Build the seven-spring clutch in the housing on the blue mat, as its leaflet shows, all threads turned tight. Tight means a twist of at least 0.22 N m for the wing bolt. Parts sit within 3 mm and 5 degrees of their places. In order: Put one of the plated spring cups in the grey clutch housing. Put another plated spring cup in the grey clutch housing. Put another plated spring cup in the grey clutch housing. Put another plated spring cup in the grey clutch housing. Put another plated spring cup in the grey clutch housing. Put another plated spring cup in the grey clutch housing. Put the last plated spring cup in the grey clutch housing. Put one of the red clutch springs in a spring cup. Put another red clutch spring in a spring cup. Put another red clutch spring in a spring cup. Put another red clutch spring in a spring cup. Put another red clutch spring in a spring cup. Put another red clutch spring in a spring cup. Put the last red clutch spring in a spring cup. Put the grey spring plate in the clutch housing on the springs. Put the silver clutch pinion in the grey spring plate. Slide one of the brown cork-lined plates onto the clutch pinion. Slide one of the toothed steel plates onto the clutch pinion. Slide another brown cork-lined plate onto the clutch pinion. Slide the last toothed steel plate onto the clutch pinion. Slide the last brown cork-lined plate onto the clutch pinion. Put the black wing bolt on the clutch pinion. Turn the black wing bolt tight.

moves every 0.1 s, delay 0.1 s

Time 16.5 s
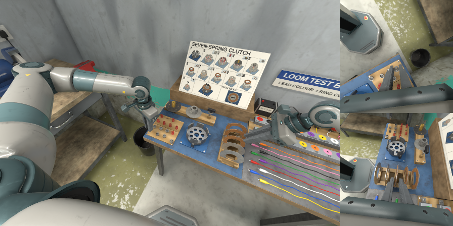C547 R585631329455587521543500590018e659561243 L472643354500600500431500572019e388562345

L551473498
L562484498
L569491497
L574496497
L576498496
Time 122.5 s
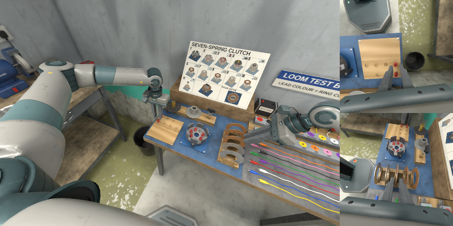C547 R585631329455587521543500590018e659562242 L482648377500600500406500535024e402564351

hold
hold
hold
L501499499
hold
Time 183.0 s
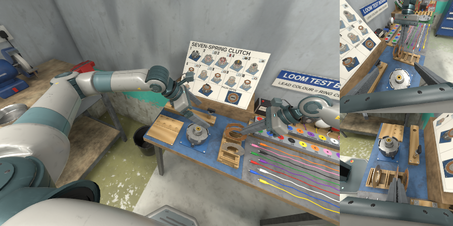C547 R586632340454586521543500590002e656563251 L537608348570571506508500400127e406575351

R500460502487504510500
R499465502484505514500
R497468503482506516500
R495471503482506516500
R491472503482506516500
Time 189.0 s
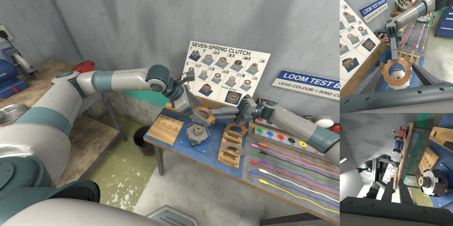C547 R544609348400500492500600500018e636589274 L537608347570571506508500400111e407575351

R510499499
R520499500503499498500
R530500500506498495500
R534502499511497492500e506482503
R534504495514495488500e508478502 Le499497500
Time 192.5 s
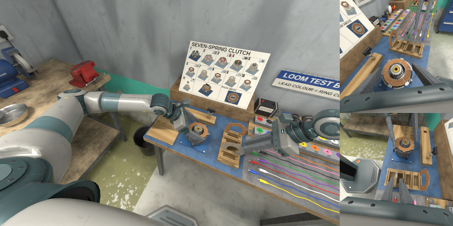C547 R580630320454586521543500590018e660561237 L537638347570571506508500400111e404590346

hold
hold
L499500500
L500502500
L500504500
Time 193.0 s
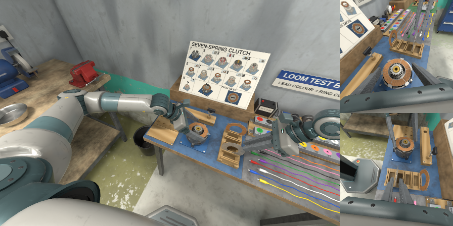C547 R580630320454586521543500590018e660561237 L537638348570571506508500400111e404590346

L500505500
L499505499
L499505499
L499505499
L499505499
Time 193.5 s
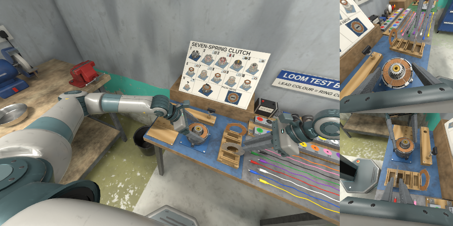C547 R580630320454586521543500590018e660561237 L537640348570571506508500400111e404591345

L500504499
hold
hold
hold
R496505501 L499500499500500500512
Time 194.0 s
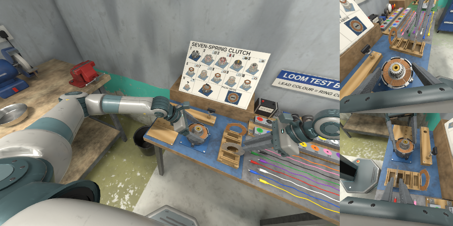C547 R580630320454586521543500590018e660561237 L537641348570571506508500400111e405592345

R492511503
R490516504
R489517504 L499498500
R492512503 L499492500
R495507501500500500482 L499482499
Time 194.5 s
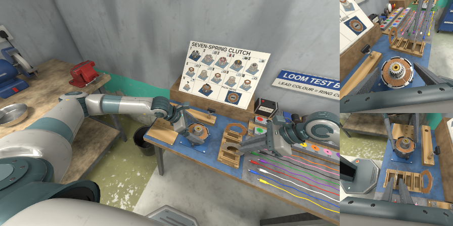C547 R577635321454586521543500591018e660563240 L537641348570571506508500400123e405593345

R497502500 L499467499
L499453499500500500494e501476510
L500440500e502465514
R499498499 L500432500
R499493499 L499430499
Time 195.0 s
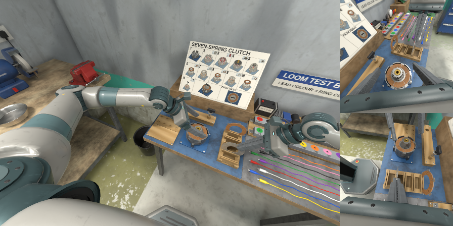C547 R577636322454586521543501591001e659564241 L537627348570571506508500400117e405586347

R499484499 L499434499
R499470500499501501500 L498445499
R499460500497501502500e501481503 L498459499
R500457502493503506500 L499475499
R501461503488504510500 L499487499
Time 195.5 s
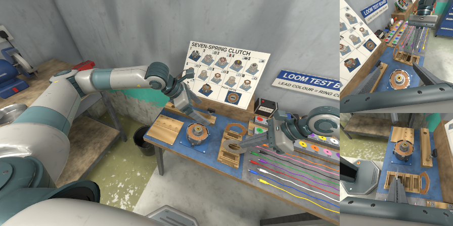C547 R577628321454586520543502590001e659561241 L537606348570571506508500400117e406573352

R500466505484505514500
R499469506482506515500
R496471507482506516500
R495473508482507516500
R492475510482506516500
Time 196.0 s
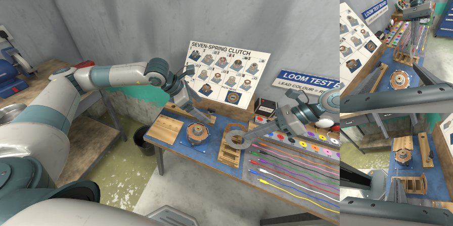C547 R577616324440580506547529584001e659557244 L537603348570571506508500400117e406571352

R490478512482506516500
R487481514482506516500
R485484516482507516500
R483488517481507516500e486511530
R481492518481507516500
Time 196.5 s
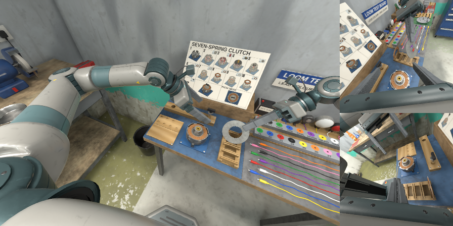C547 R573608329425565494544557569001e655560252 L537603348570571506508500400117e406571352

R480496518481506516500
R480498519482506516500
R480499518482506516500
R479500518482507516500
R479500517482507516500
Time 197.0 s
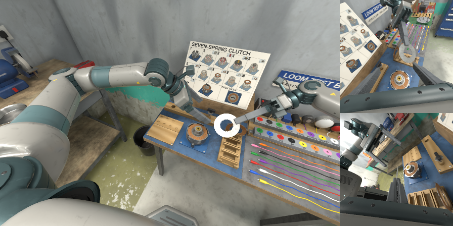C547 R566607336412545487534580549001e650567263 L537604348570571506508500400117e406572352

R479500517482507516500
R478501516482507516500
R477501516481507516500
R476501514481506516500
R474502512481506516500
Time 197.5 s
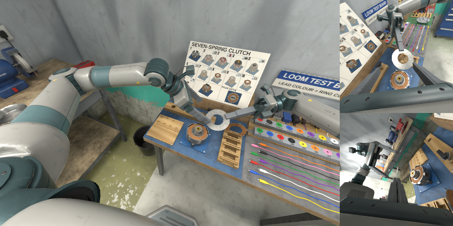C547 R558608343403523487519595524001e644577269 L537604348570571506508500400117e406572352

R472503511482506515500
R469503509483506514500e483526509
R470502508488505511500e485520509 L500502499
R473501506 L500505499
R482500504497502503500 L500507499
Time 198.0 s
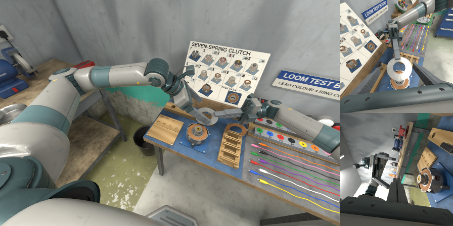C547 R547609347400502491502600502001e637587273 L537604348570571506508500400117e406572352

L500507499
R495499500
hold
hold
hold
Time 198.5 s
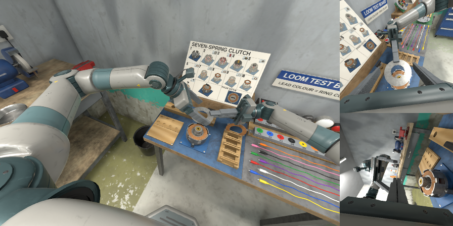C547 R543610348400500492500600500001e636588274 L537606348570571506508500400117e406573351

L501504497
L502508496500501500500
L502508495
hold
hold
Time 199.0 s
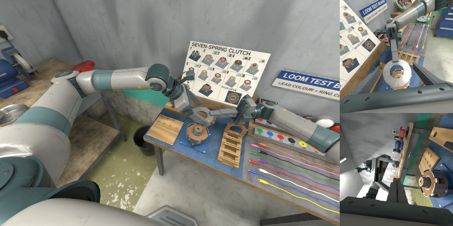C547 R543609348400500492500600500001e636588274 L537608347570571505508500400117e406574351

hold
L500499499500500500475
L500499499
hold
hold
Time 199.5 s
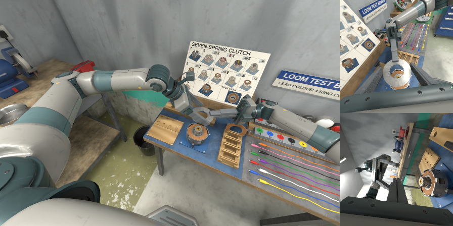C547 R543609348400500492500600500001e636588274 L537608347570571505507500400100e407575351

hold
hold
R500499499500500500517
hold
hold
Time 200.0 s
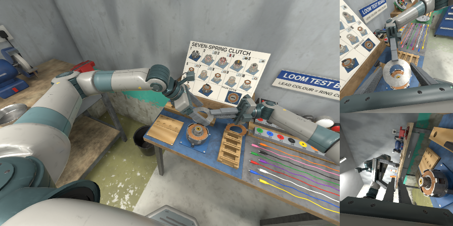C547 R543609348400500492500600500018e636588274 L537608347570571505507500400100e407575351

hold
R503499499
R511499500
R520500500502499499500
R529501500506498496500
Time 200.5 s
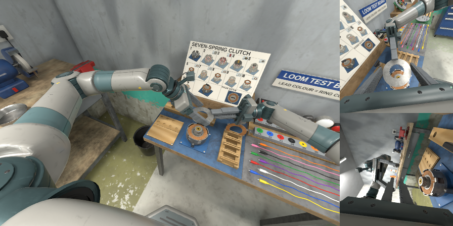C547 R545609348400500492500600500018e636588274 L537608347570571505507499400100e407575351

R533502500510497491500
R533503499514495487500
R530504499517494485500 L500503499
R528505497519493484500 L499510499e499504499
R527505497520493484500 L499521499e498510497
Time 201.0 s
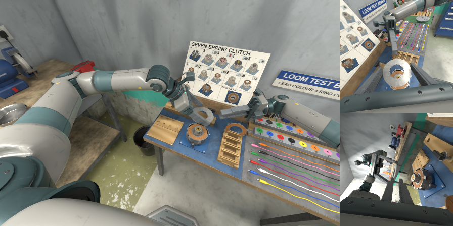C547 R557611348402514488512598515018e638583274 L537609347570571505507500400100e406575351

R527506496520493483500 L499531499e497516495
R527506496520493483500 L500539499e497523493
R527506495520493483500 L500543499500499500500e498525492
R528506495519494483500 L499542499
R528506496519494483500 L499536499
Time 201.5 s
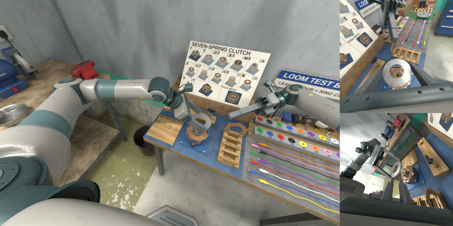C547 R567613347409539486530586542018e642574273 L537622347570571505508499400100e406581349

R528506496519494483500 L499530499
R528506496520493483500 L499524499
R528506496520493483500 L499517499
R528505496520493483500
R528505497520493483500e512481484 L500504499
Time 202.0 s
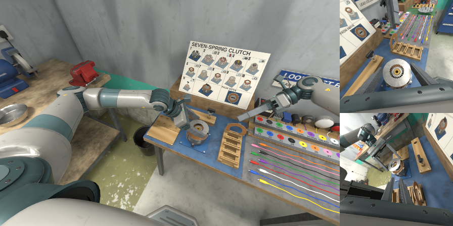C547 R578616346421561492542564564018e646567268 L537633347570571505508499400100e405588347

R529505497520493483500
R529505498519493483500
R529506498519493483500
R527508499519494483500
R525511500520494483500
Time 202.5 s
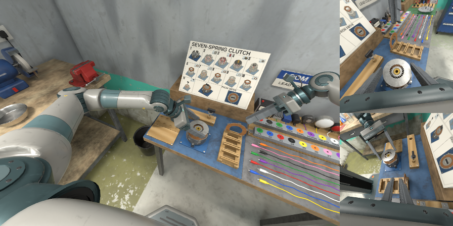C547 R589619345436577503547535581018e651560261 L537633347570571505508499400100e405588347

R519517502520494483500
R512523504519493484500
R503526506516494487500
R496526506511496491500 L499499499
R493520505
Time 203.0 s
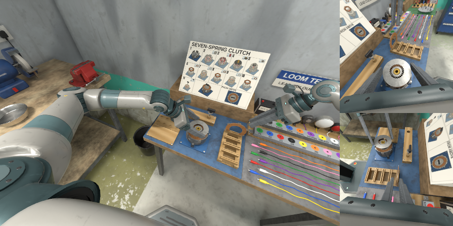C547 R595626347452586519544504590018e655559254 L537633347570571505508499400100e405588347

R494512503
hold
hold
hold
hold
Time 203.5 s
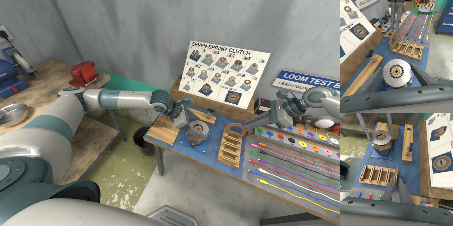C547 R593631348455586522543500590018e654561254 L537633347570571505508499400100e405588346

hold
L500501499
L500502500
L500504500
L500506500
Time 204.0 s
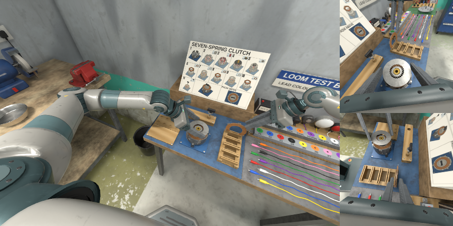C547 R593631348455586522543500590018e654561254 L538634347570571505508499400100e405589346

L499507499
L499507499
L499507499
L499506499
L500506499
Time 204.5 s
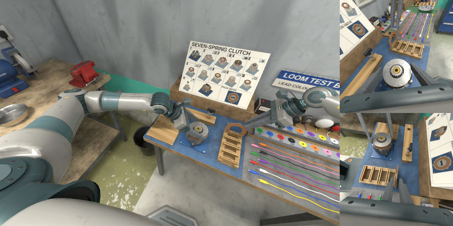C547 R593631348455586522543500590018e654561254 L537637347570571505508499400100e405590346

L500506499
L500506499
L499507499
L499507499
L499507499
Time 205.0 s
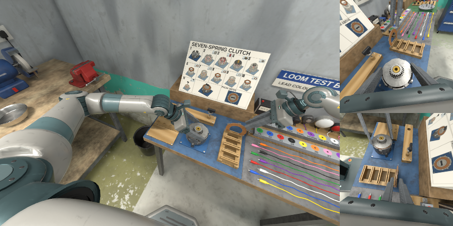C547 R593631348455586522543500590018e654561254 L538639347570571505508499400100e405592345

hold
L499503499500500500500
L500499499
hold
hold
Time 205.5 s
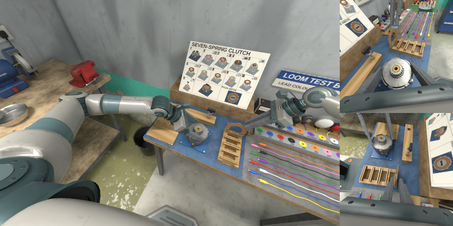C547 R593631348455586522543500590018e655562255 L538640348571570506508500400100e405593345

hold
hold
L499495499
L499491499
L499486499
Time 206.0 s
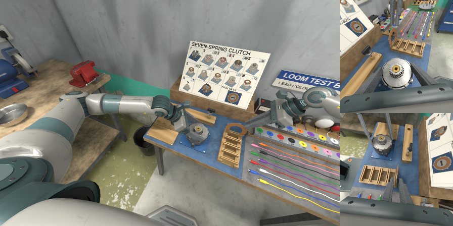C547 R593631348455586522543500590018e654561255 L538640347570571506508500400100e405593345

L499483499
L500483499
L500484500
hold
L499493499
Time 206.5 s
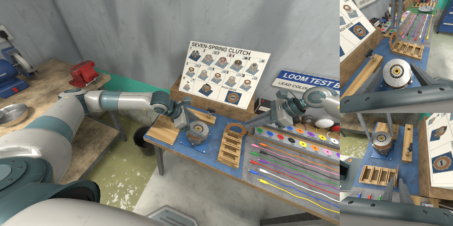C547 R593631348455586522543500590018e654561254 L538634348570571506508500400100e405590346

hold
hold
hold
hold
L500500499
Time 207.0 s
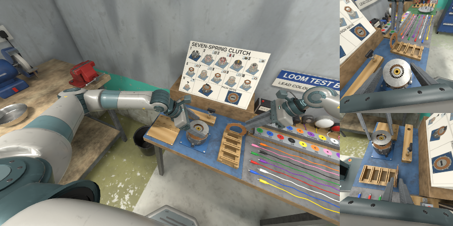C547 R593631348455586522543500590018e654561254 L538633348570571506508500400100e405589346

L499502499
L499504499
L499506499
L499506499
L499506499
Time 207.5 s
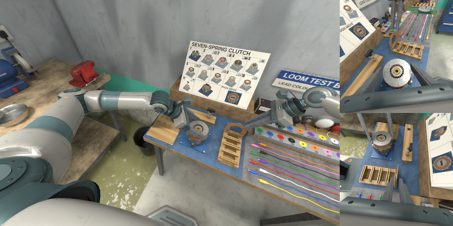C547 R593631348455586522543500590018e654561254 L537635347570571506508500400100e405590346

L500506499
L500507499
L500507499
L499507499
L499507499
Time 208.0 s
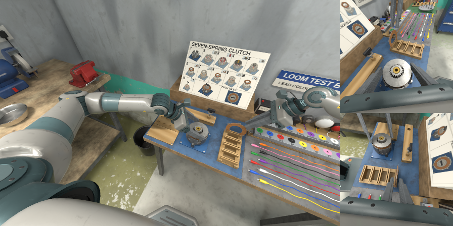C547 R593631348455586522543500590018e654561254 L538637347570571506508500400100e405592345

L499507499
L499506499
L499506499
L500505499
hold
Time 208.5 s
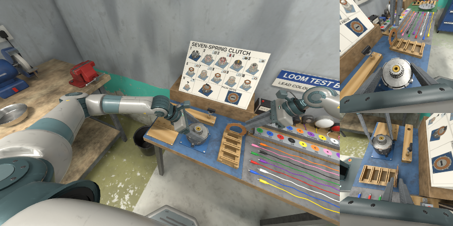C547 R593631348455586522543500590018e654561254 L538640347571571506508500400100e405593344

L499499499500500500500
hold
hold
hold
hold
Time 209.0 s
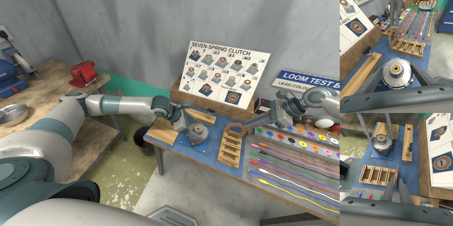C547 R593631348454586522543500590018e654561255 L537640348571571506508500400100e405593344

L500495499
L500491499
L500486499
L500483499
L499483499
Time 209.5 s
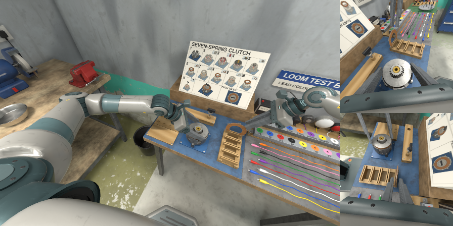C547 R593631348455586522543500590018e654561254 L538638347571571506508500400100e405593345

L499484499
hold
hold
hold
hold
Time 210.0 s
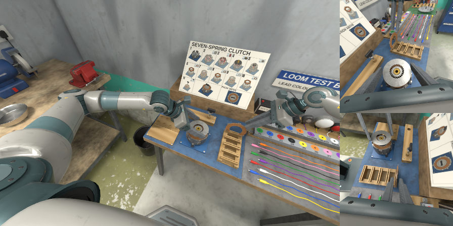C547 R593631348455586522543500590018e654561254 L538633347571571506508500400100e405590346

L499498500
hold
hold
hold
L500499499
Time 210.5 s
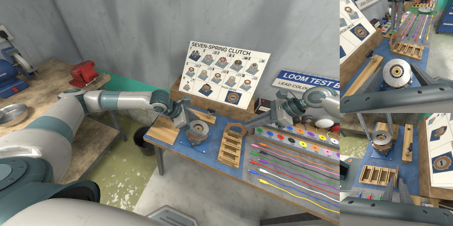C547 R593631348455586522543500590018e654561254 L537633348571571506508500400100e405590346

L500501499
L500503499
L500505499
L500506499
L500506499
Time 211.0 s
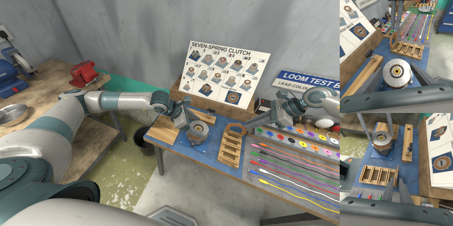C547 R593631348455586522543500590018e654561254 L538634348571571506508500400100e405591346

L499507499
L499507499
L499507500
L499507500
L499506500
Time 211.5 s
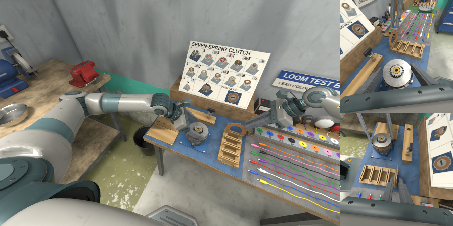C547 R593631348455586522543500590018e654561254 L538637348571571506508500400100e405592345

L499506499
L499506499
L500507498
L500506499
L499506499
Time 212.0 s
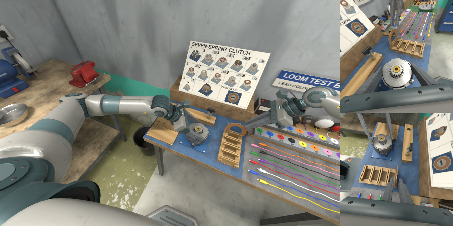C547 R593631348455586522543500590018e654561254 L538639348571570506508500400100e405594344

L499499499
hold
hold
hold
hold
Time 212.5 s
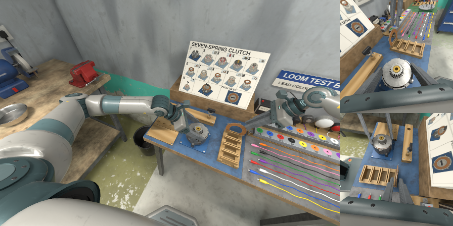C547 R593631348454586522543500590018e654561255 L538639348571571506508500400100e405594344

L500493499
L500487499
L500481499
L499479499
L499484499
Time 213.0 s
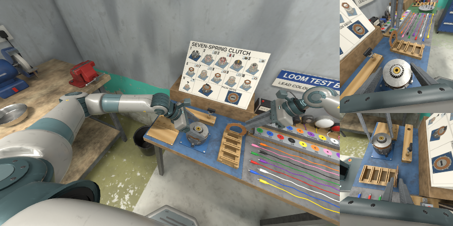C547 R593631348455586522543500590018e654561254 L538636348571571506508500400100e405593345

hold
hold
hold
hold
hold
